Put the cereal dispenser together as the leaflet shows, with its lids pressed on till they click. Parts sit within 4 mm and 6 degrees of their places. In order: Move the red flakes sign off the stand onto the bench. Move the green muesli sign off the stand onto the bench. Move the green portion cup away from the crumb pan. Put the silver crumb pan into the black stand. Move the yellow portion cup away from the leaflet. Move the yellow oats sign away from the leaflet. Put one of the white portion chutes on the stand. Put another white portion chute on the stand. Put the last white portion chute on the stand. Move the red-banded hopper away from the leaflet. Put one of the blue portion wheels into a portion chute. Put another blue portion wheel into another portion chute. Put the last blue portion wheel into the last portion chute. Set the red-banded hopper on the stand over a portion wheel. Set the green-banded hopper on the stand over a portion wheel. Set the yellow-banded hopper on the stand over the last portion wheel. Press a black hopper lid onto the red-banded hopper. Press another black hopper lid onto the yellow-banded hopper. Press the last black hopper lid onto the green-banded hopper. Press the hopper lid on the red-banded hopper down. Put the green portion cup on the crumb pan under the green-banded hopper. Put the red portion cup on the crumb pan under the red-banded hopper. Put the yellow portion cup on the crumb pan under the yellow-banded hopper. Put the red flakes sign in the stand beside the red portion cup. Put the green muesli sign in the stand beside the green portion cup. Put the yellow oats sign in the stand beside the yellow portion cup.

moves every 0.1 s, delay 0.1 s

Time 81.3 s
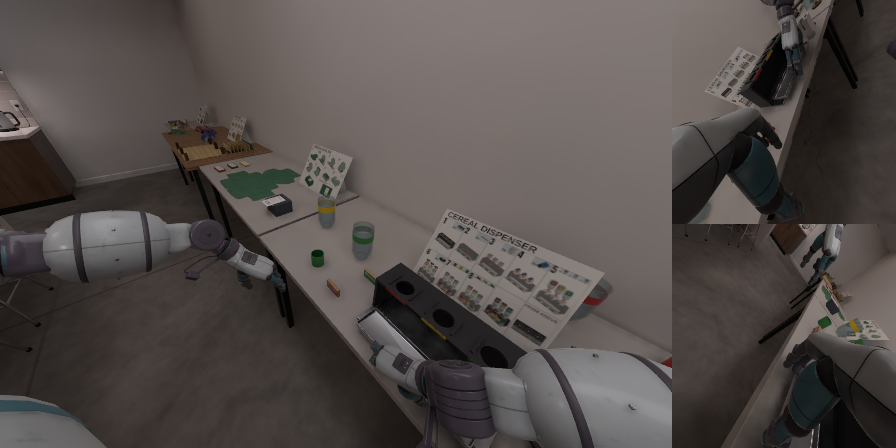C533 R540658317523596518432503573103t522496653i530620654m506620655e647560255 L443643374501598522400499508060t521497653i521388654m509446593e341550295

R516500511
R516500512t499499500
R515500511
R515500511
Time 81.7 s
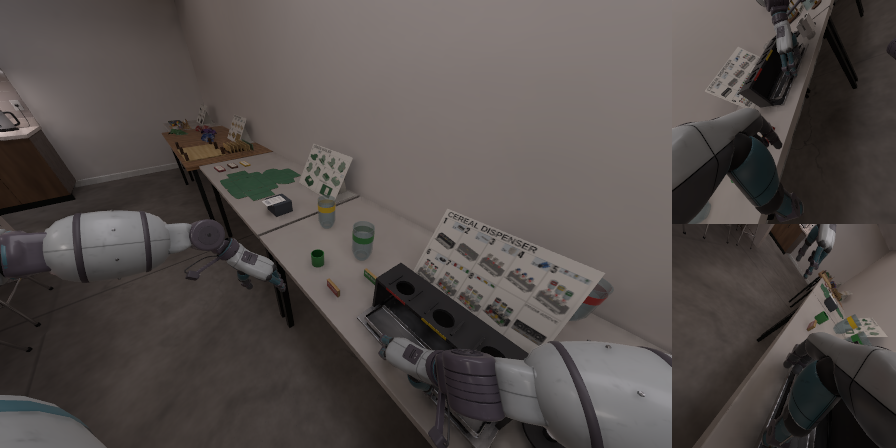C533 R546658321523595518432503573103t522496653i530620654m506620655e649557253 L443643374501598522400499508060t521497653i521388654m509446593e341550295

R516500511
R514500510t500501500
R513501509
R511502508
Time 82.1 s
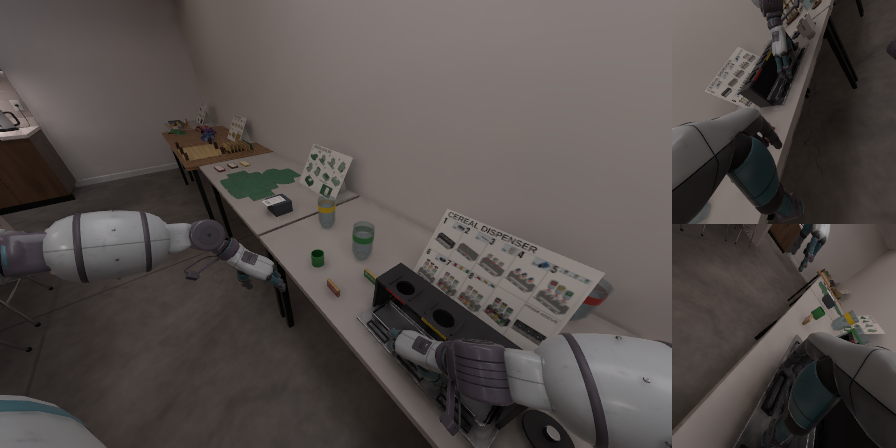C533 R553658326523595518432503573104t521496653i530620654m505620655e650554250 L443643374501598522400499508060t521497653i521388654m509446593e341550295

R511502508
R509501507
R507500505
R505500504
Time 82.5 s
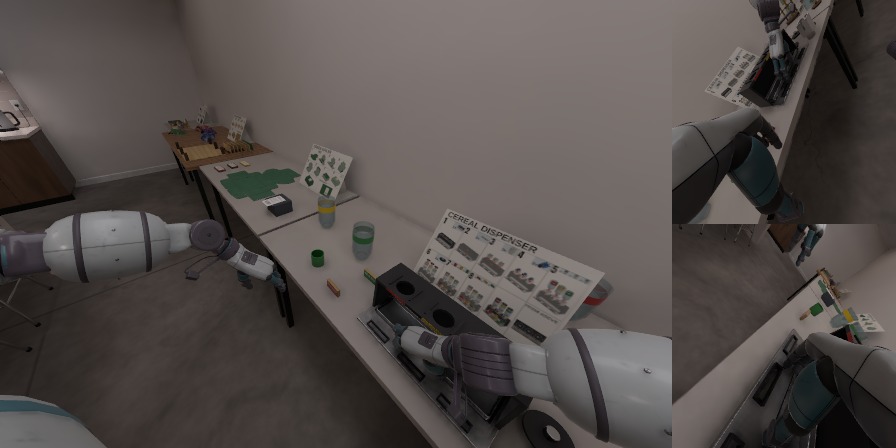C533 R557659329523596518432503573103t522497653i530620654m505620655e651552249 L443643374501598522400499508060t521497653i521388654m509446593e341550295

R505500504e500494502
R505500504e500494502
R505500503t499499500
hold
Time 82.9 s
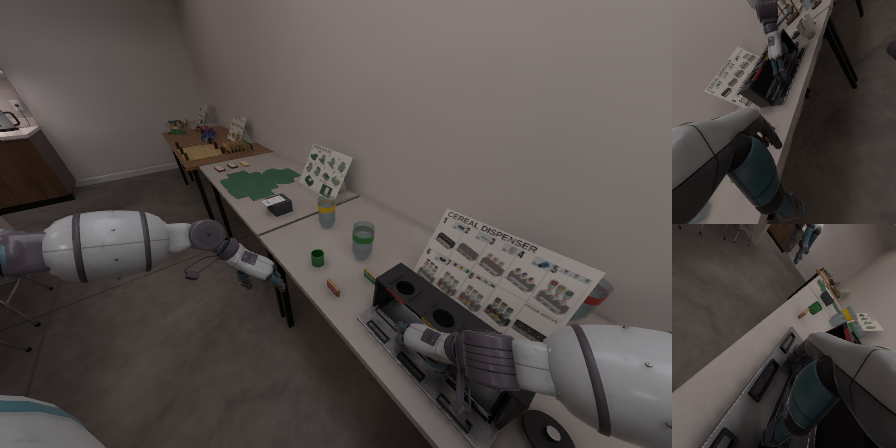C533 R559659330523596518432503573103t523497653i530620654m506620655e651550250 L443642374501598522400499508060t521497653i521388654m509446593e341549295

Rt497499499
Rt496499499
Rt495498499
R502500502t494498499
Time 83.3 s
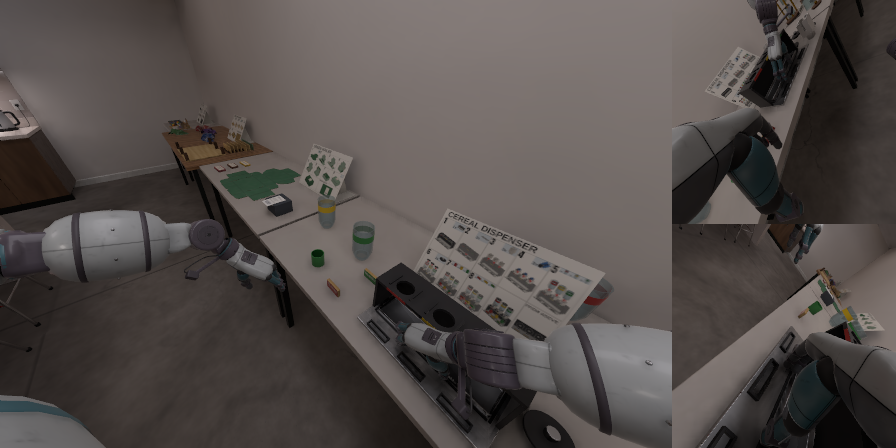C533 R559659331523596518431503573103t524497653i530620654m507621655e651550250 L443642374501598522400499508060t521497653i521388654m509446593e341549295

R497497498
R490493493t493498499m497499499
R483485487500500500500t495499500m499499500
R478477483t501500501
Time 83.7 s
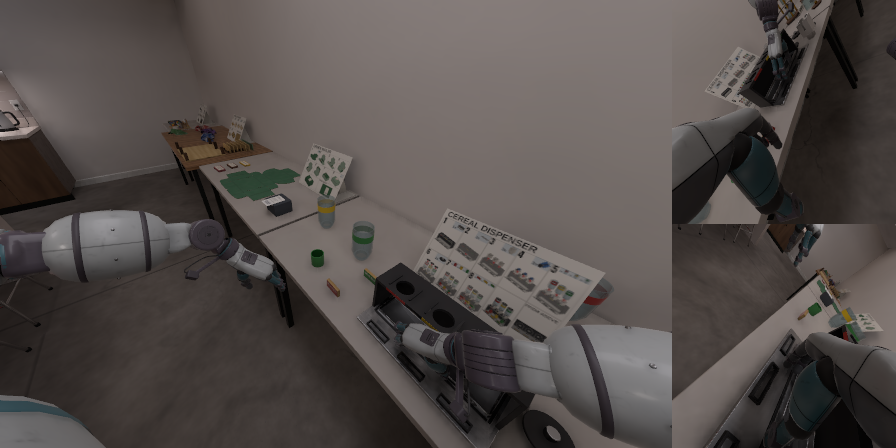C533 R555655328523596518432503573104t518495652i530620654m505620654e651550250 L442642374501598522400499508060t521497653i521388654m509446593e341549295

R476469483t503501501m501500500
R478468484
R487479490t502501500
R495492497
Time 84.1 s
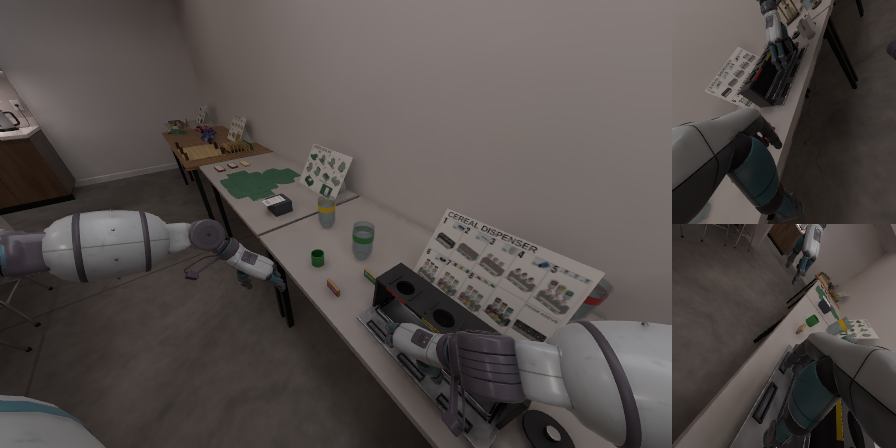C533 R548644322523595519432502573103t521496653i530620654m506619654e651547251 L443642374501598522400499508060t521497653i521388654m509446593e341549295

hold
hold
R504490498499501501500t500502500i500498500m500498500
R508479497498503501500t500505500i500494500m500494500e505479491
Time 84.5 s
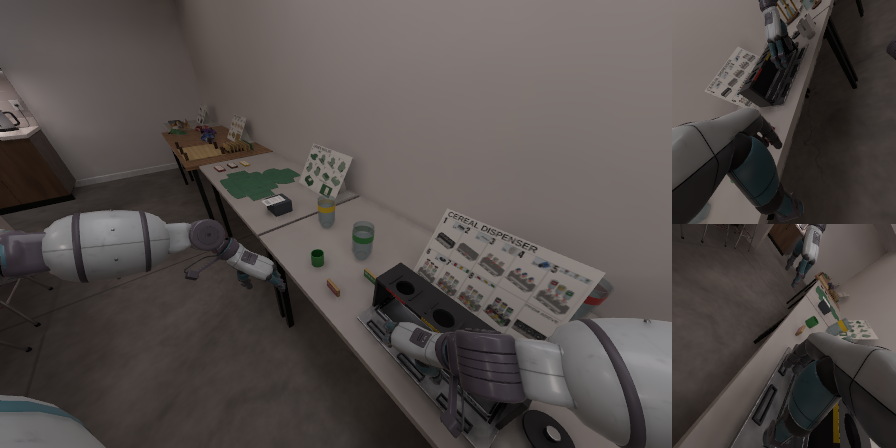C533 R547643321523596518432503573103t521496653i530620654m506619654e650545251 L443642374501598522400499508060t521497653i521388654m509446593e341549295

R513466496497505502500t500508500i500491500m500491500e506470485
R517460494496507503500t500510500i500490500m500489500e508466478
R523456494496509503500t500505500i500495500m500495500
R528457494496511503500t500504500i500495500m500495500
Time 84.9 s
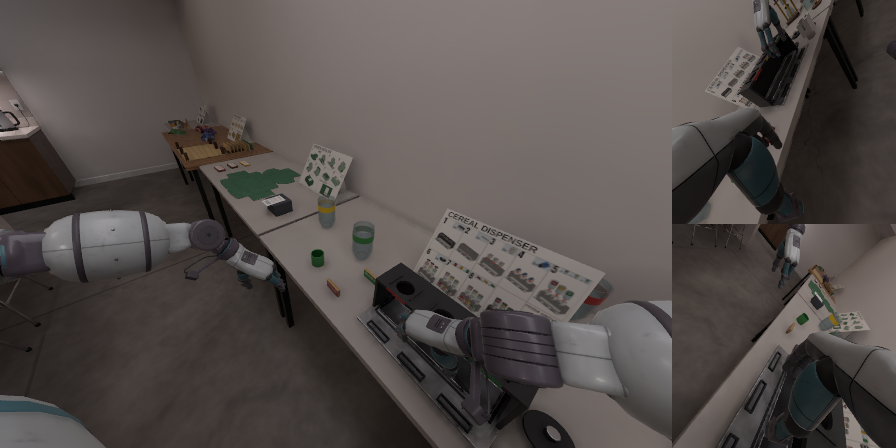C533 R553629319521597512438504578083t521506653i530609654m506609654e654535244 L443642374501598522400499508060t521497653i521388654m509446593e341549295

R536463494496513503500t500504500
R542471494497514503500t500504500i500496500m500498500
R548479494499515503500t499500500i500499500e513494447
R551486495501515503500t500501500i500499500e510500448
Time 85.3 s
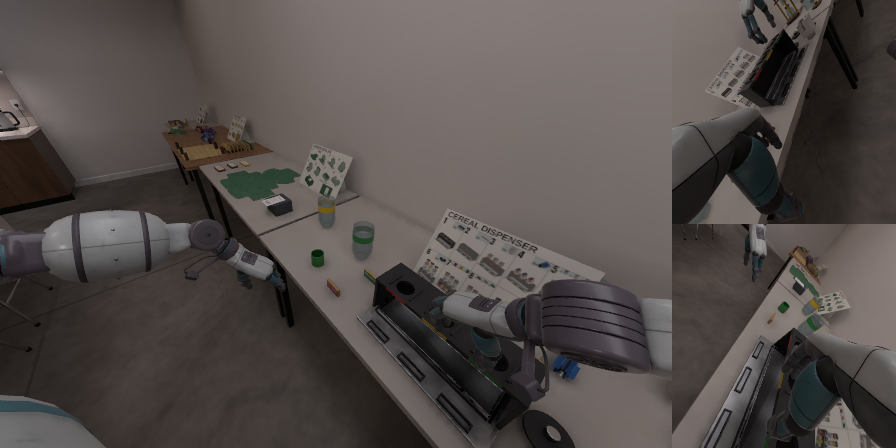C533 R569615316518598505453504588075t521510653i530605654m506606654e659526226 L443643374501598522400499508060t521497653i521388654m509446593e341549295

R553491495501515503500i500501500
R553497495501514503500
R554498498503513503500
R553504498502513503500e502513458
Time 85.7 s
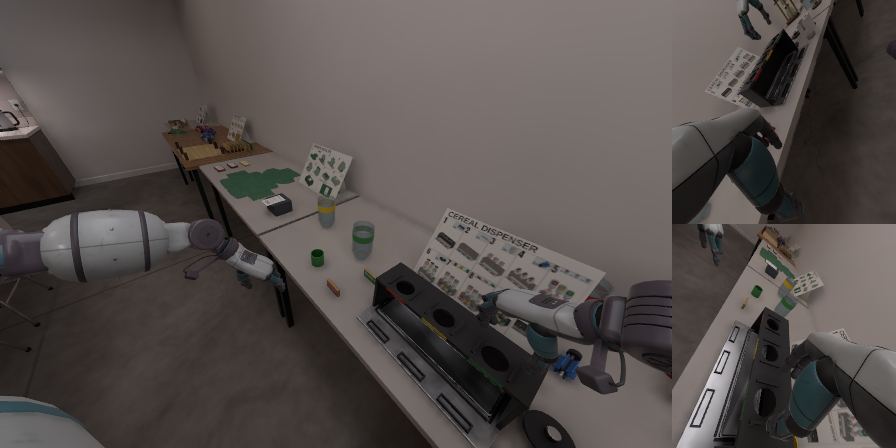C533 R591611314513599504473500596075t521510653i530606654m506606654e663528203 L443642374501598522400499508060t521497653i521388654m509446593e341549295

R552509500502511504500e500510465
R551514504501509504500
R546525508500508504500
R541529513499507504500
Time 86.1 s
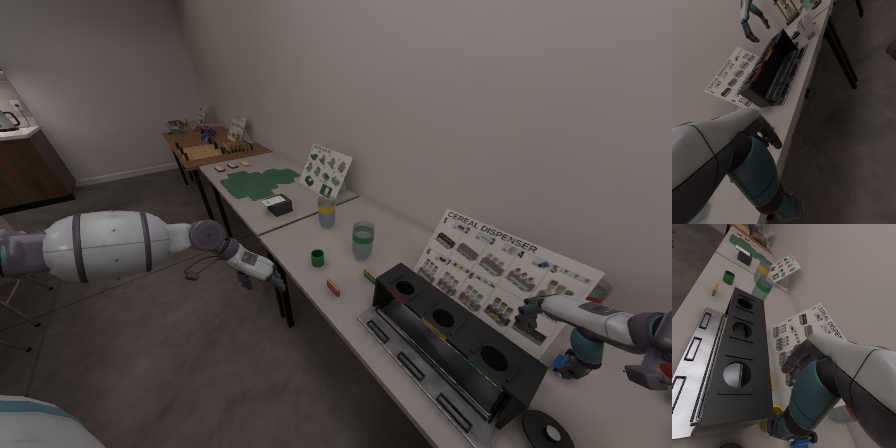C533 R612616315507600504488497599075t521510653i530606654m506606654e663534189 L443643374501598522400499508060t521497653i521388654m509446593e341550295

R534537514498505505500
R527539515498503504500
R519537512499502502500e501504519
R512533508500501501500e500504518
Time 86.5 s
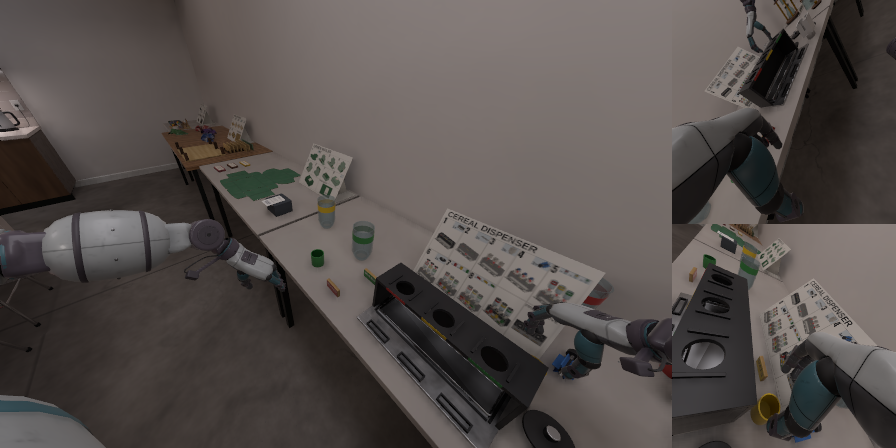C533 R625631321501600501494499600075t521510653i530606654m506606654e663537192 L443642374501598522400499508060t521497653i521388654m509446593e341549295

R505526504
R502520501500500500500
R500511499
hold
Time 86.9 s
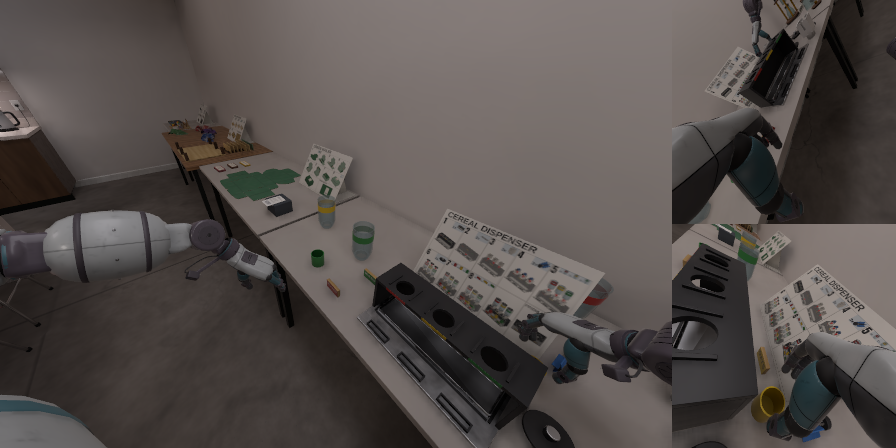C533 R628642323500600500495500600075t521510653i530606654m506606654e664539198 L443643374501598522400499508060t521497653i521388654m509446593e341550295

hold
hold
hold
R499510500
R499520500
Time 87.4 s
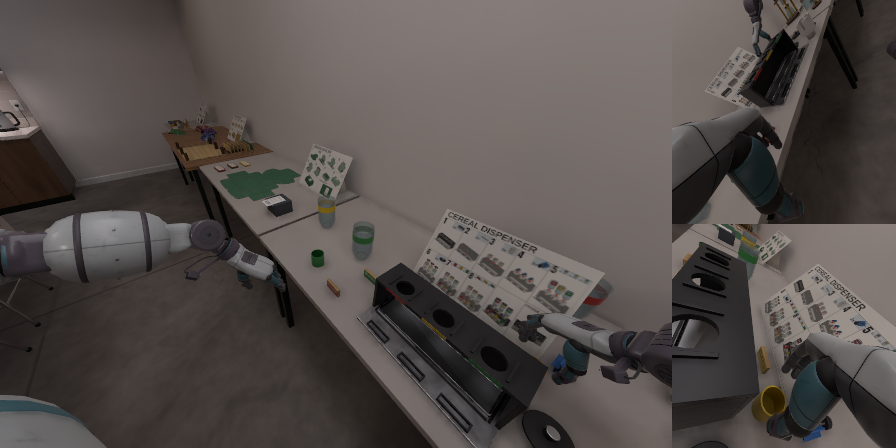C533 R628642323500600501495499600075t521510653i530606654m506606654e664540198 L443643374501598522400499508060t521497653i521388654m509446593e341550295

R499527500
R500528500
R500524500500501500500
R500517500e500504507
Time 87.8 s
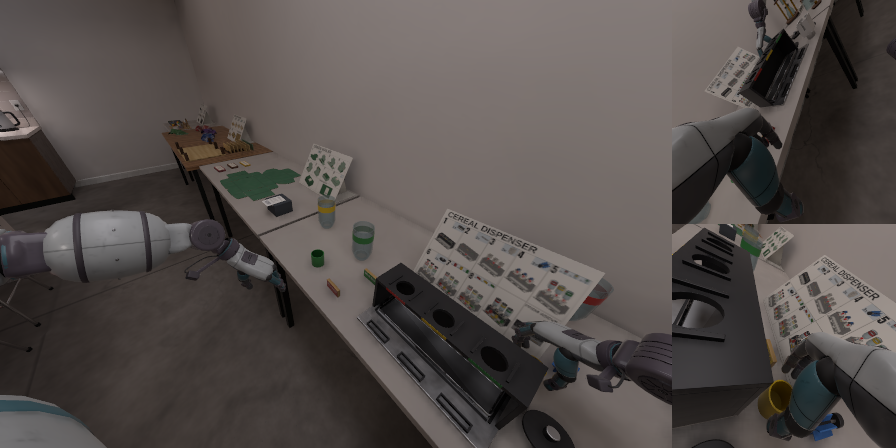C533 R627653323500600500495500600075t521510653i530606654m506606654e664544202 L443643374501598522400499508060t521497653i521388654m509446593e341550295

R500509500500500500500e500500505
hold
hold
hold
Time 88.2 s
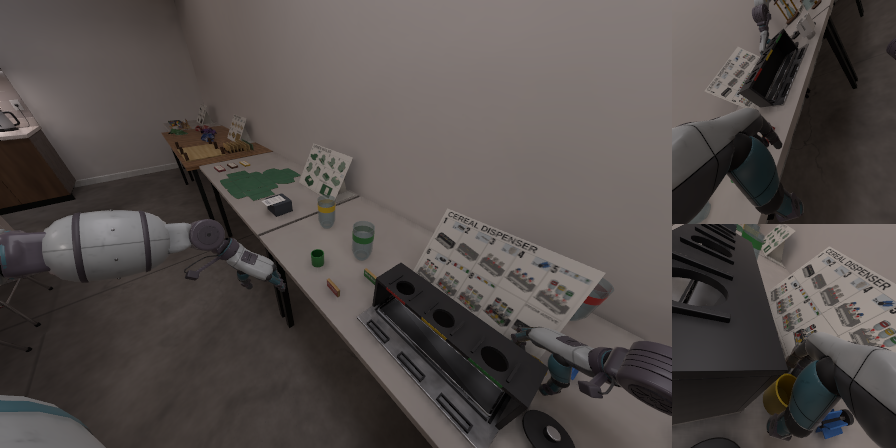C533 R627656323500600500495500600075t521510653i530606654m506606654e664544203 L443642374501598522400499508060t521497653i521388654m509446593e341549295

Rt500501500i500498500m500498500
Rt500505500i500495500m500495500
Ri500495500
Rt500505500i500495500m500495500
Rt500504500i500495500m500495500
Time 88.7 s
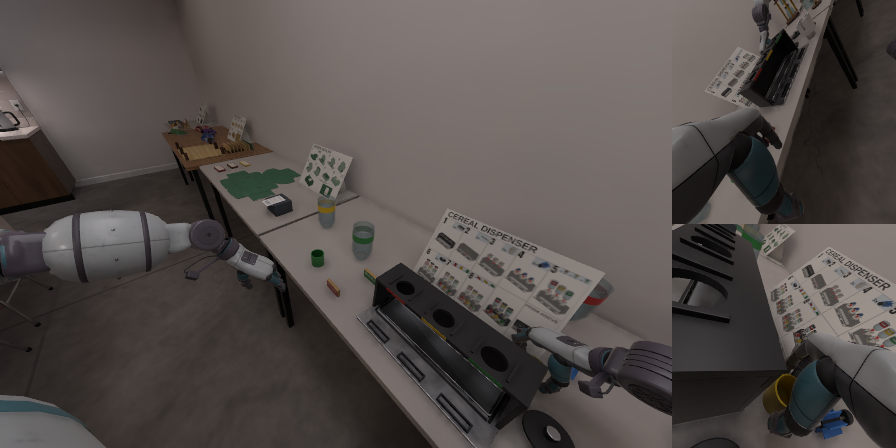C533 R627656323500600500495500600067t521514653i530601654m506602654e664544203 L443642374501598522400499508060t521497653i521388654m509446593e341549295

Rt500504500i500495500m500495500
Rt500504500i500495500m500495500
Rt500504500i500495500m500495500
Rt500504500i500495500m500495500
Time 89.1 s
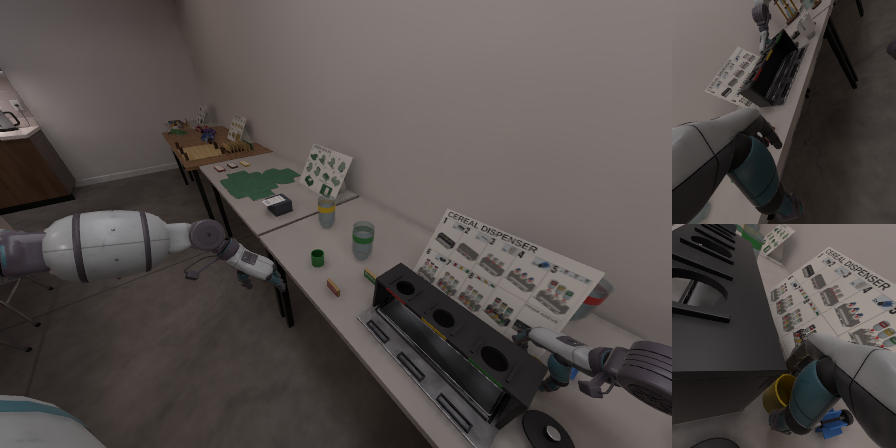C533 R627656323500600500495500600056t522519653i529595655m506596654e664544203 L443642374501598522400499508060t521497653i521388654m509446593e341549295

Rt500504500i500495500m500495500
Rt500499500i500495500m500495500
Rt500503500i500499500m500500499
Rt500509499i500497500m500499500
Rt501516498i500494499m500499499
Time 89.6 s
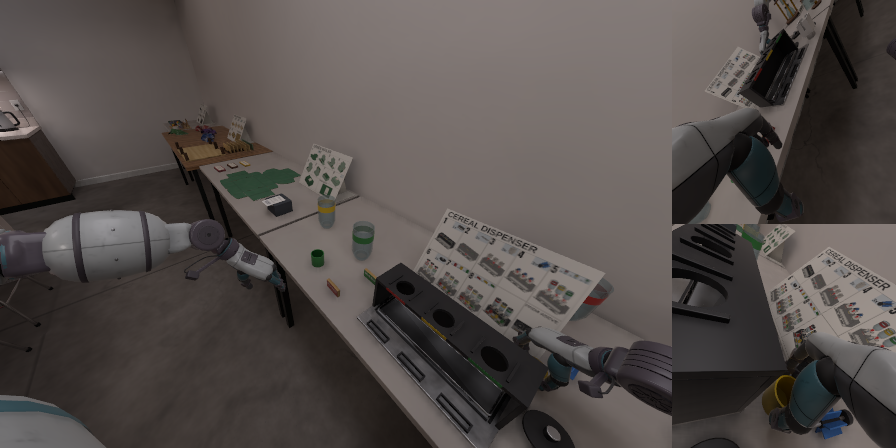C533 R627656323500600500495500600051t522520654i529591655m506591654e664544203 L443642374501598522400499508060t521497653i521388654m509446593e341549295

Ri500492498m500496499
Rt501515498i500489498m500493499
hold
hold
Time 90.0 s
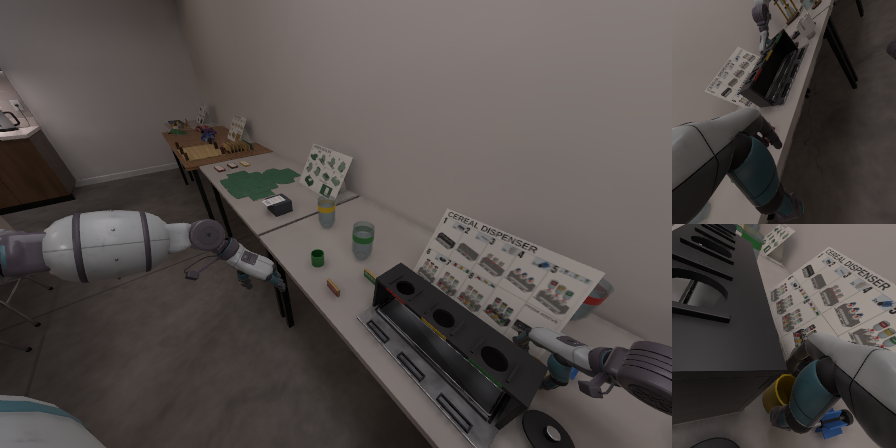C533 R627656323500600500495500600048t522522653i530590655m506591655e664544203 L443642374501598522400499508060t521497653i521388654m509446593e341549295

hold
R500489500
R502477500
R510466499500503500500
R520465496499507500500
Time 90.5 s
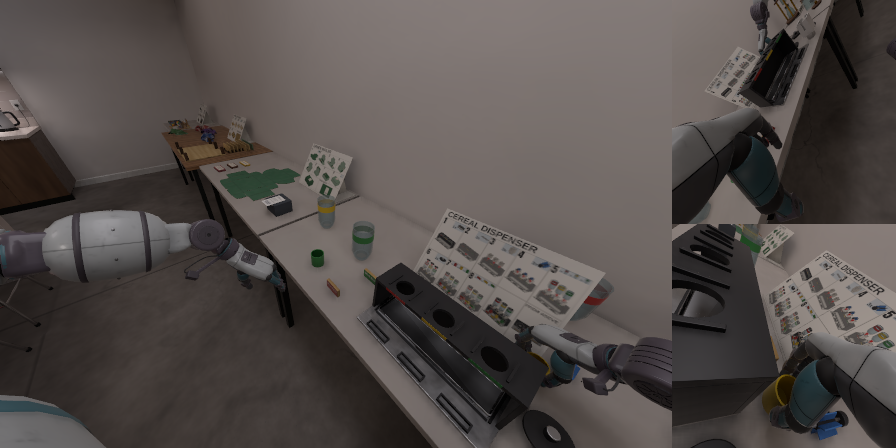C533 R628652323500600500495500600048t522522653i530590655m506591655e664543201 L443642374501598522400499508060t521497653i521388654m509446593e341549295

R534470494499512500500
R543479492500515501500e499496478
R545487492500518500500e499498481
R543491493500519500500e499500485
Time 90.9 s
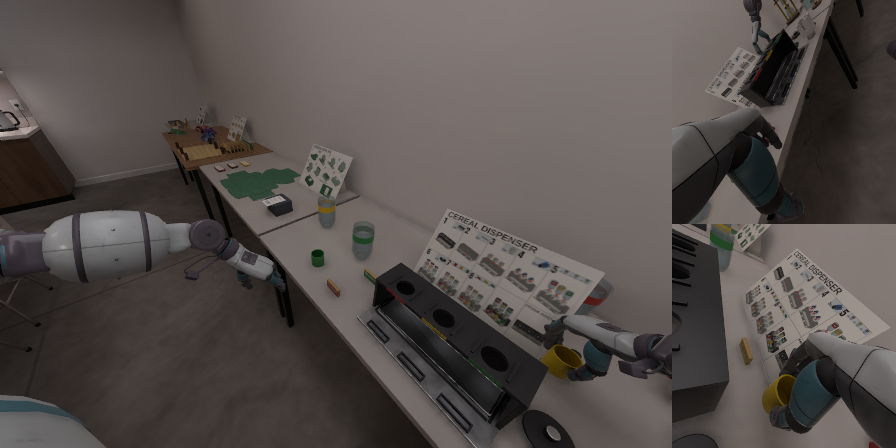C533 R643638320499600500514500599048t522522653i530590655m506591655e664539189 L443642374501598522400499508060t521497653i521388654m509446593e341549295

R541496493499519500500e499502491
R542499493499518500500e499503492
R542501493500518499500e500500494
R544503492500519499500
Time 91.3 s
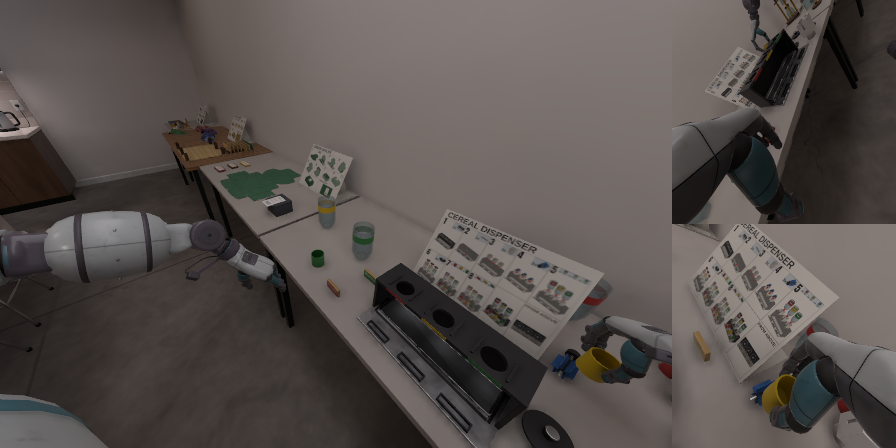C533 R661638317498600499541501591048t522522653i530590655m506591655e663541186 L443643374501598522400499508060t521497653i521388654m509446593e341550295

R546505492499518499500
R547506493500515499500
R535519494500510500500
R521527496500505499500
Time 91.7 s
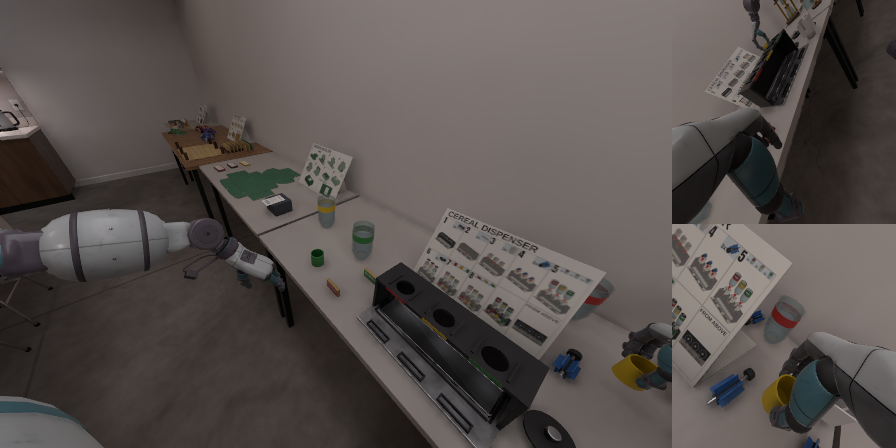C533 R678638314498600500560501580048t522522653i530590655m506591655e663540185 L442642374501598522400499508060t521497653i521388654m509446593e341549295

R509525499500502499500
R502520500
R499511500
hold
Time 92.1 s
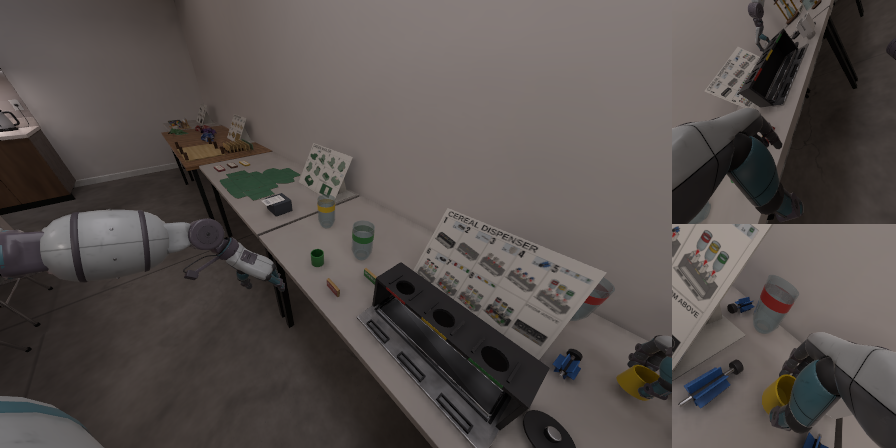C533 R683648313498600500564502577048t522522653i530590655m506591655e663543188 L442642374501598522400499508060t521497653i521388654m509446593e341549294

hold
hold
hold
R500508500499500499500
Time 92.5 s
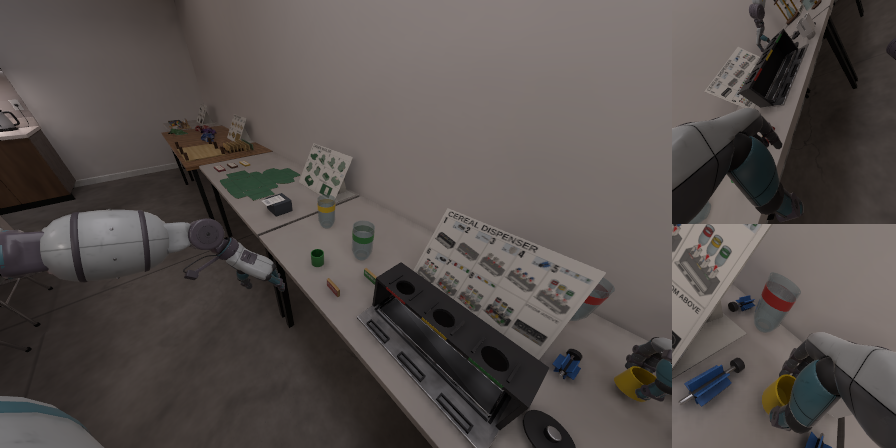C533 R683649313498600500563501577048t522522653i530590655m506591655e663543189 L442642374501598522400499508060t521497653i521388654m509446593e341549295

R500515500498500498500
R500514500e500501509
R500508501500500499500e500499506
R499505500
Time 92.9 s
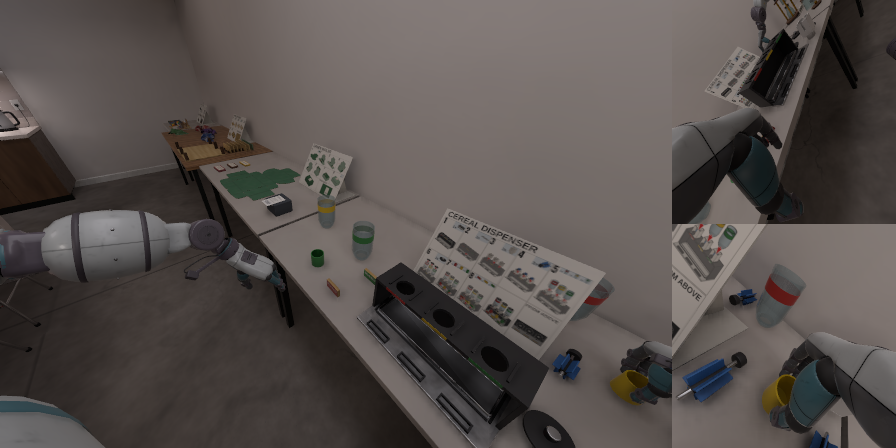C533 R684655313500600498564501577048t522522653i530590655m506591655e664544192 L443642374501598522400499508060t521497653i521388654m509446593e341549295

R499506499
R500502500
R500502500
hold
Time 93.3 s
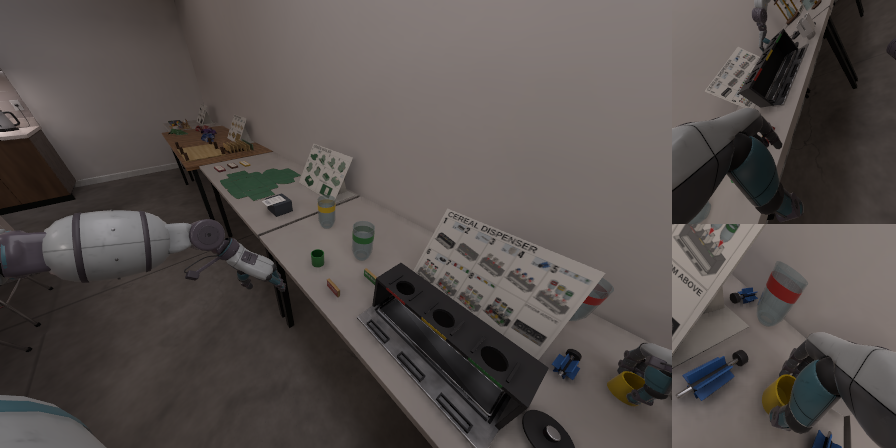C533 R683656313500600498564501577048t522522653i530590655m506591655e664545193 L443642374501598522400499508060t521497653i521388654m509446593e341549295

hold
hold
R500502500
R500503500
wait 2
Rt500508499i500496499m500497499
Rt501500500i500500501m500499500
Rt500499500i500501500m500501500
Rm500501500
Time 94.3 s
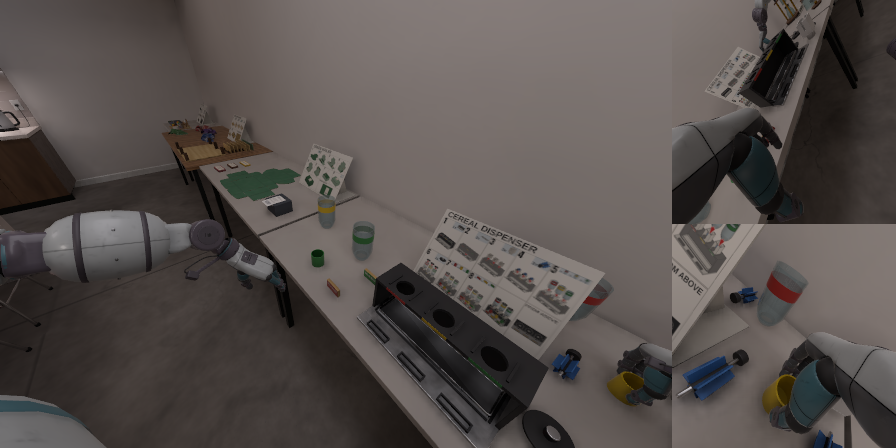C533 R683656313501600499564501577049t522521653i530591655m505591654e664545193 L443643374501598522400499508060t521497653i521388654m509446593e341550295

Rt500499500i500501499m500501500
Ri500501500m500501500
Rt500495500i500506500m500506500
Rt500493500i500509500m500509500
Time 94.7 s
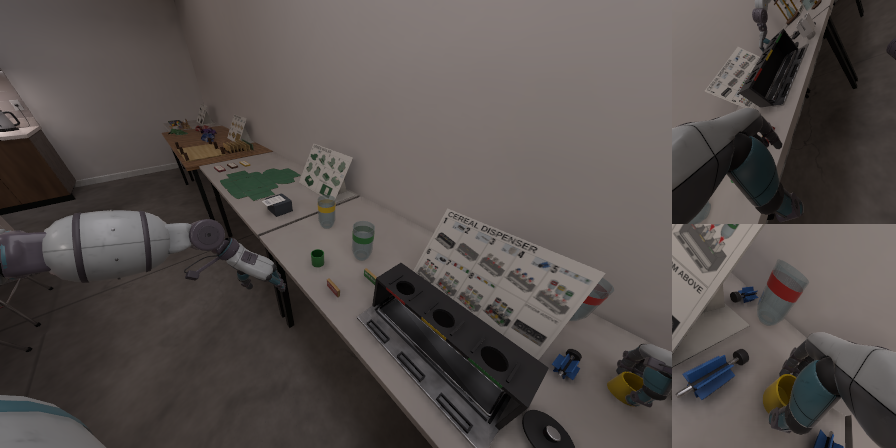C533 R683657313500600498564501577054t522519653i530593655m505594655e664545193 L443642374501598522400499508060t521497653i521388654m509446593e341549295

Rt500491500i500511500m500511500
Ri500509500m500508500
hold
Rt500499500
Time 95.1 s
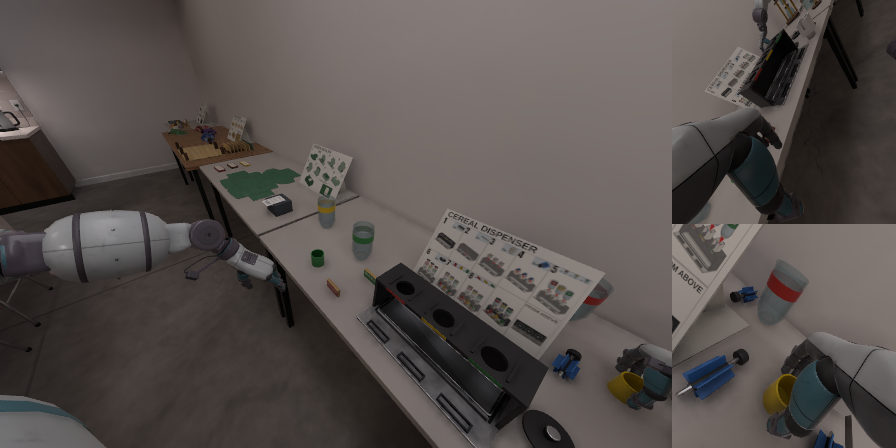C533 R683657313500600498564501577073t522511654i530604655m505605655e664545193 L443642374501598522400499508060t521497653i521388654m509446593e341549295

hold
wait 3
R500489500
R500475500
R500460499
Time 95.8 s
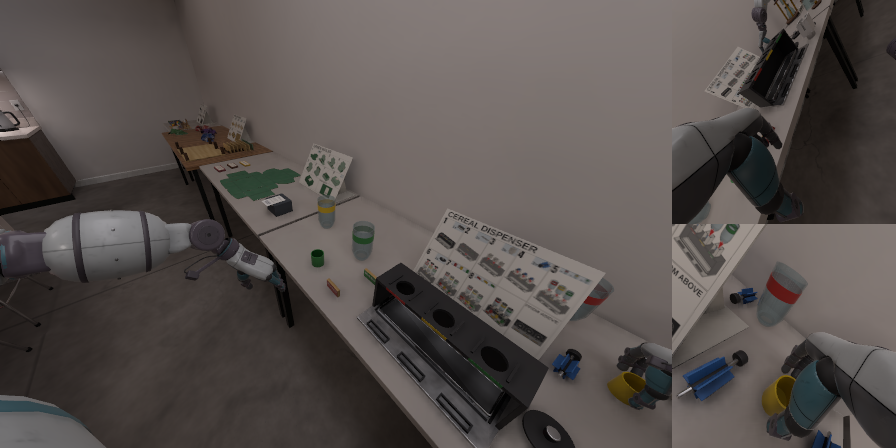C533 R683654313500600498564501577075t522510653i530606655m505605655e663545192 L443642374501598522400499508060t521497653i521388654m509446593e341549295

R500455499
R500468499
R500488500
hold
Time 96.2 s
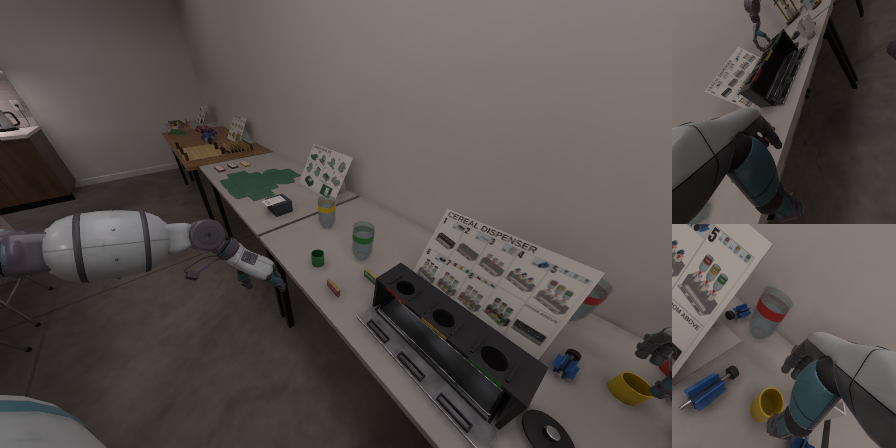C533 R684639313501600499564501577075t522510653i530606655m505605655e663542186 L443642374501598522400499508060t521497653i521388654m509446593e341550295

hold
hold
hold
Ri500501500m501499500
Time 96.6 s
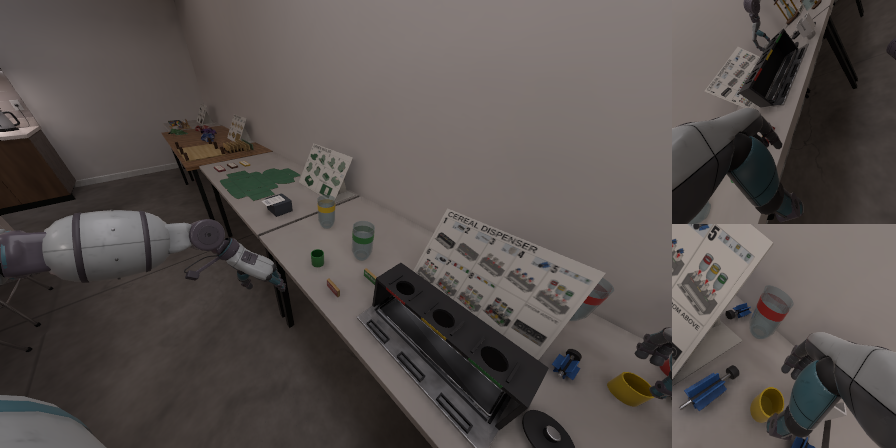C533 R683639313500600498564501577075t522510654i530606655m505605655e663542185 L443642374501598522400499508060t521497653i521388654m509446593e341549295

Rt500494500i498507501m501485495
Rt500486500i495516500m501464477
Rt500480499i493517499m502456456
Rt500482498i494515497m502466451
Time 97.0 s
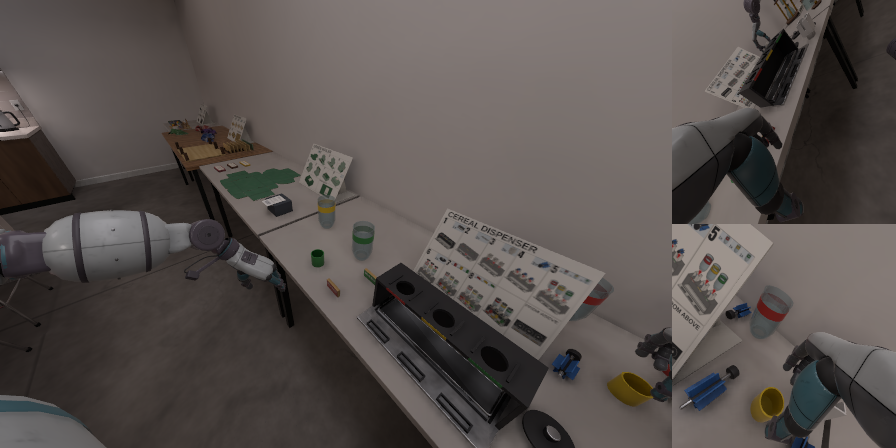C533 R683640313500600498564501577077t521501654i527617655m506578640e663542185 L443642374501598522400499508060t521497653i521388654m509446593e341549295

Ri496509498m502485466
Rm501495485
Rm500499493
Rm500500495
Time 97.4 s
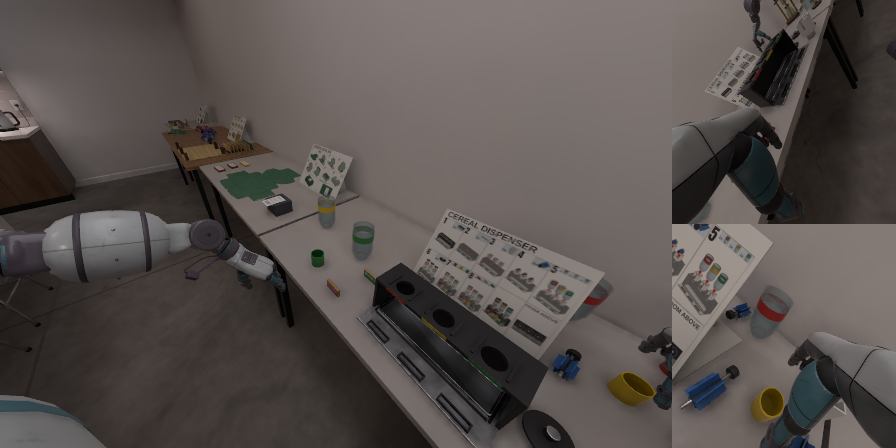C533 R683639313500600498564501577085t521487652i522630653m508554598e663542185 L443642374501598522400499508060t521497653i521388654m509446593e341549295

R497497502500504500500t500509501i500497501
R491492505500511500500t500512502i500494502e501495510
R486488507500516500500t500514501i500491502
R485486508500519500500t500506500i500489501
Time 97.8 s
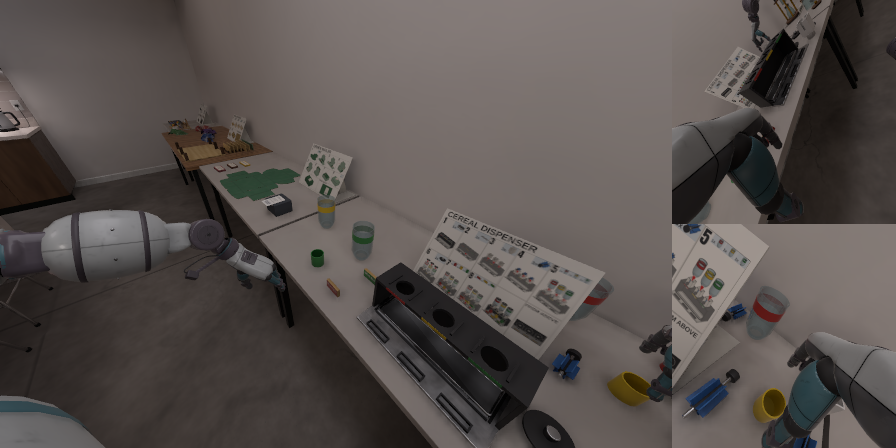C533 R681637314500600499571501570074t522496653i522626654m508555593e663540187 L442642374501598522400499508060t521497653i521388654m509446593e341549295

R485486508500520500500t500504500i500489500
R487489507499520499500i500501500
R488490507499520499500t500509501i500497501m500500498
R488490506499520500500t500502500i500498500m500500499
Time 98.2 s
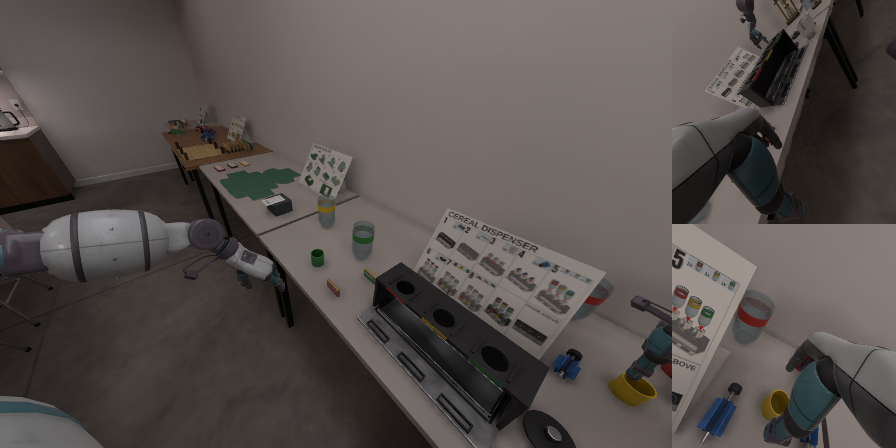C533 R675631316500600499588501547064t522502653i521617655m508555593e664538194 L442642374501598522400499508060t521497653i521388654m509446593e341549295

R488490506499520500500t500502500i500497500
R488490506499519499500t500505500i500494500m500500497e498492528
R489492506499519499500t500513500i500488501m500500496
R489492506499520500500t500513500i501488501
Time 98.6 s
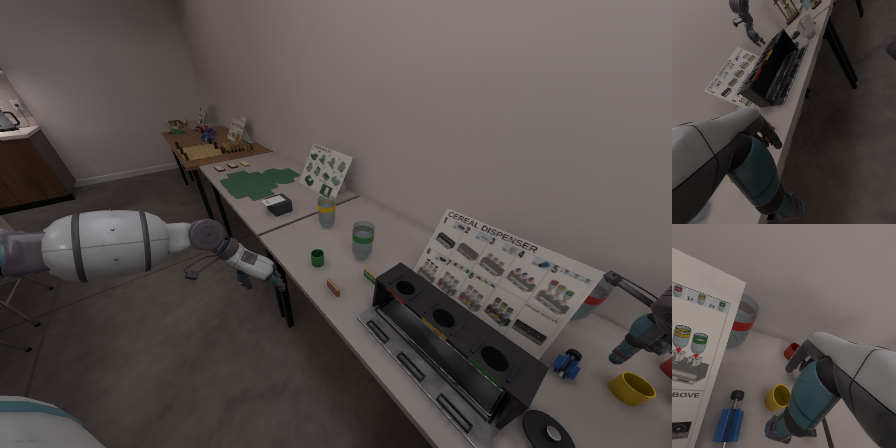C533 R670628319500600499598501521054t522508654i522611656m508555590e663537204 L443642374501598522400499508060t521497653i521388654m509446593e341550295

R489495505499520500500t500493500i500505499m500500504
R490493506499520500500t500490499i500508498
R489494506499520500500t499488499i499508498m500500504
R489494506499520500500t500495499
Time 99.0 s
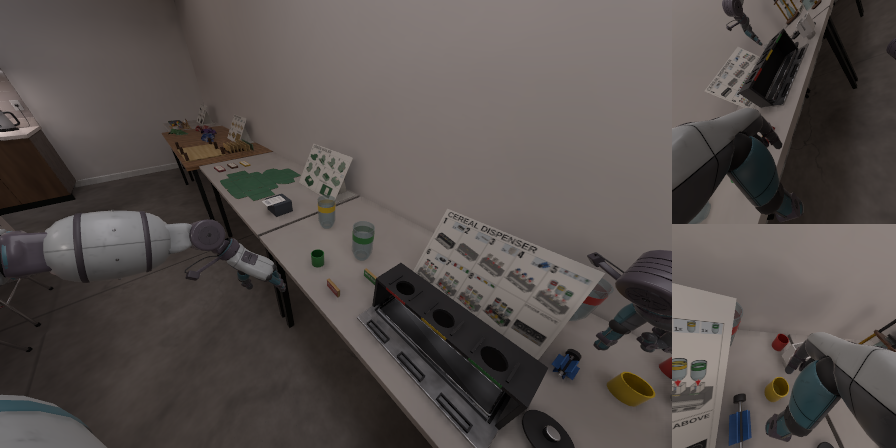C533 R666626321499600499600501492055t522507654i522611655m508554593e662536215 L443643374501598522400499508060t521497653i521388654m509446593e341550295

R489495506499520499500e494497529
R489495506499520499500e494496526
R489495506499520500500e493498527
R490495506500520500500
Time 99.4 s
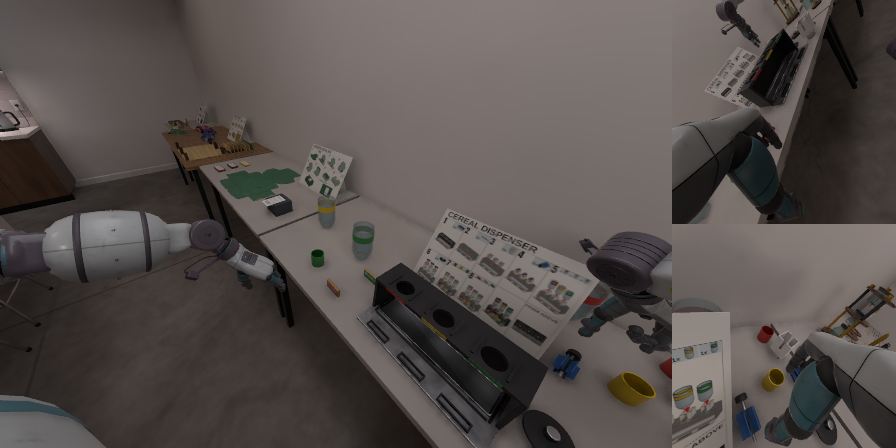C533 R661623323499600500593500463059t522503653i521612654m508554593e660535225 L443643374501598522400499508060t521497653i521388654m509446593e341549295

R490496506500520500500
R490498505499520500500
R489498505499519500500
R490497505499519500500e492494521
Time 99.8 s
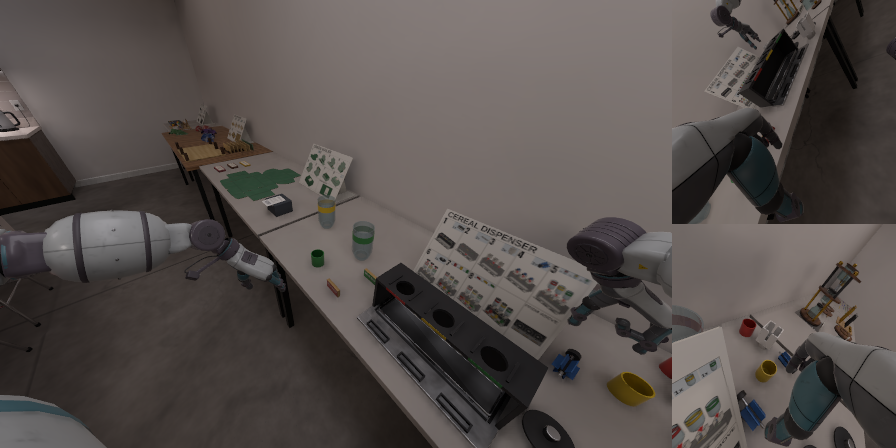C533 R656622326499600500576501435059t522503653i521612654m508554593e657536237 L443643374501598522400499508060t521497653i521388654m509446593e341550295

R490497505499520500500e490488524
R490497506499520500500e489485524
R490498505500519500500e490489522
R490497505500519500500e492496517
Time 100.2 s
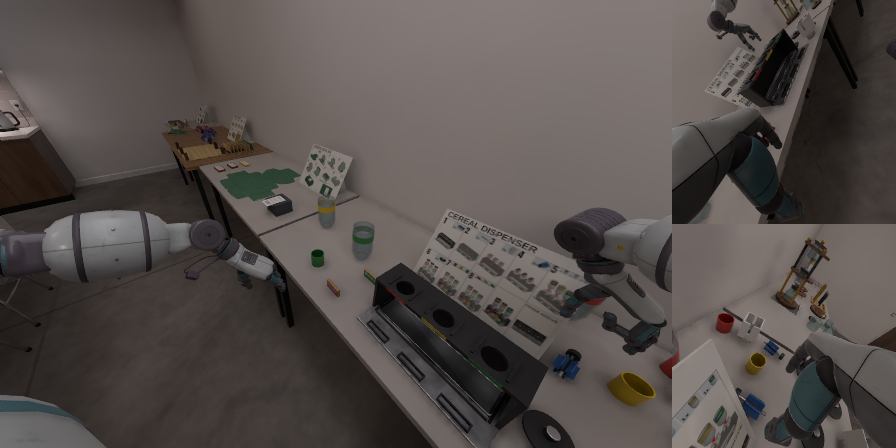C533 R652621328500600500555500416059t522503653i521612654m508554593e653531246 L443642374501598522400499508060t521497653i521388654m509446593e341549295

R490498505500519501500e492497517
R491499505500520501500e491493517
R491499505499520500500e492495514
R490497506500519500500e494500512
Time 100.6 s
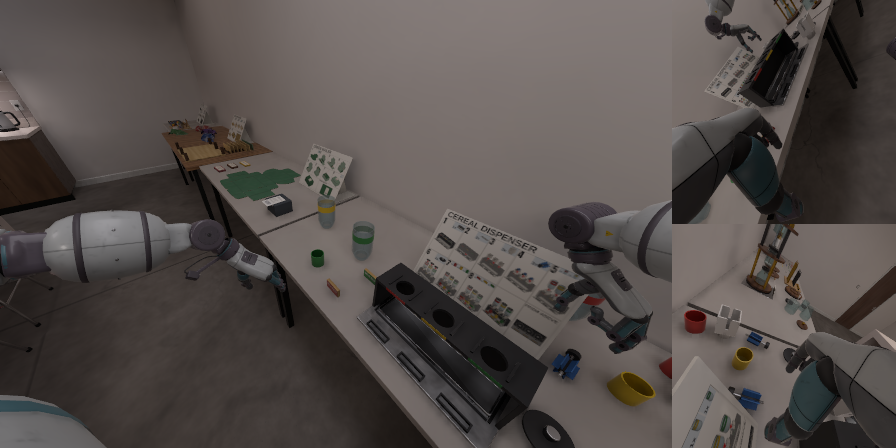C533 R648620330499600500531501405059t522503653i521612654m508554593e650530251 L443643374501598522400499508060t521497653i521388654m509446593e341550295

R489499505500519500500
R491498505500519500500
R491500504499519501500
R490500505500520501500
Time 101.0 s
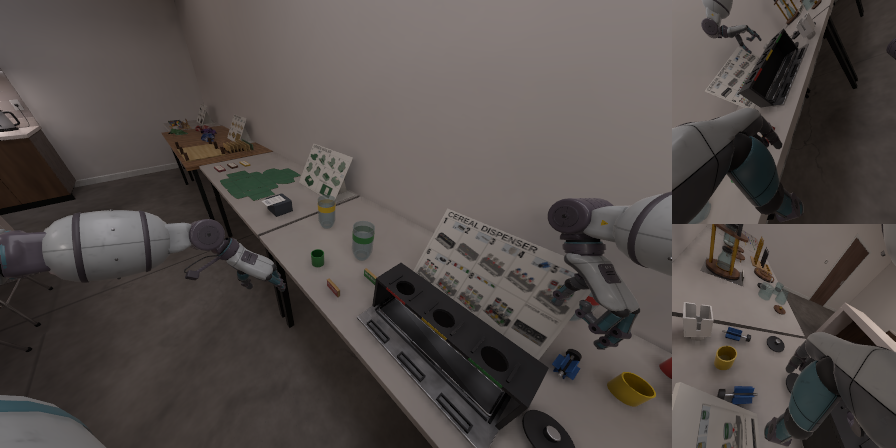C533 R644619332500600500504500400059t522503653i521612654m508554593e648530255 L443642374501598522400499508060t521497653i521388654m509446593e341549295

R490500505500520500500
R490499505500519500500
R490500504500519501500
R491500505500519501500
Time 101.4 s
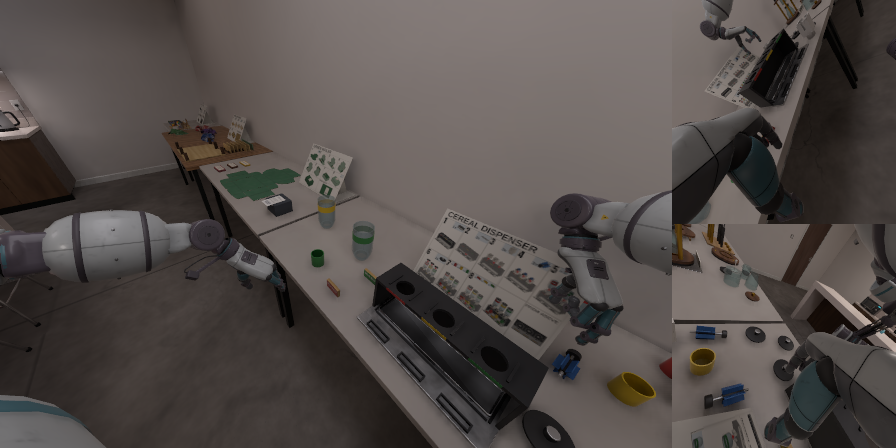C533 R639619334500600500471500404059t522503653i521612654m508554593e647534257 L443642374501598522400499508060t521497653i521388654m509446593e341549295

R491500505500520500500
R490500505500520500500e501501498
R490501504500519501500e502501496
R490500505501519501500e503502496
